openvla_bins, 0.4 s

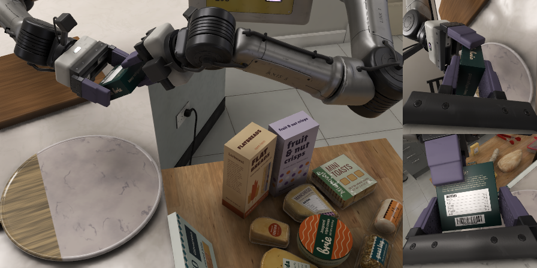R -155 -99 787, 89 44 -12, -41 66 -62, 85. L -113 -118 770, -74 16 65, 54 72 43, 32. Base. Camera 761, -1 -73 -68

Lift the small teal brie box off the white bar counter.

128 128 128 128 128 128 216 128 128 128 128 128 128 79 128 128 128
